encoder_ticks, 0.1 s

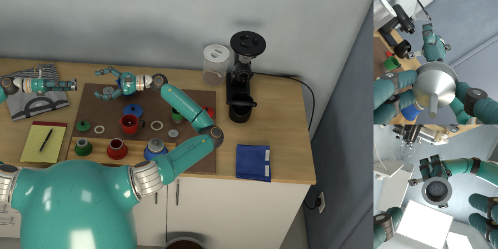R joints 76 72 -28 109 -26 44 6, 485 -58 275, 0 100 -1, -91 0 -41, 70, tips 0 -44 146, 12 43 147, -12 43 147. L joints 82 76 -38 110 -16 39 -106, 481 45 278, -1 -100 1, -61 1 79, 37, tips 0 27 145, 12 -27 147, -12 -27 146. Torso joints 380. Base. Camera -746 -262 1551, 62 -8 -78, -7 -100 4
2908,2869,1726,3289,1751,2543,2114,70,0,-44,146,12,43,147,-12,43,147,2980,2908,1613,3302,1863,2497,840,37,0,27,145,12,-27,147,-12,-27,146,380,0,0,2048

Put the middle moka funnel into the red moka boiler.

2919,2863,1716,3295,1741,2529,2122,70,0,-44,146,12,43,147,-12,43,147,2992,2897,1603,3302,1857,2488,845,22,0,16,141,12,-16,144,-12,-18,144,379,0,0,2048
